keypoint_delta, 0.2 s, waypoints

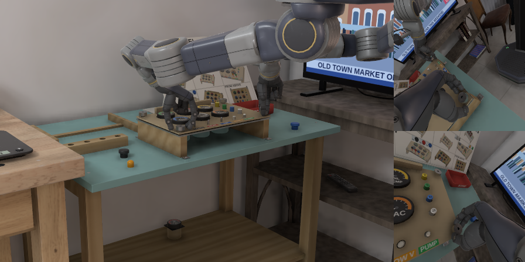R 213 411 1684, 0 100 0, 17 0 99, 17, tips 16 30 124, 24 62 125, 5 62 125, -10 40 64, -21 39 57. L -44 409 1495, 1 100 1, -95 1 -32, 36, tips 15 -21 125, 24 -73 126, 6 -72 125, -10 -40 66, -21 -39 59. Base. Camera 500, 0 27 96, 100 -1 0

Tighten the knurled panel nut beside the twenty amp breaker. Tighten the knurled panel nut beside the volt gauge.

R500500500503499515498499486t501524491i498489496m500488495r500500498l500500498 L500500500496500499504500501t500500500i501500500m500500500r500500500l500500500 B500500500
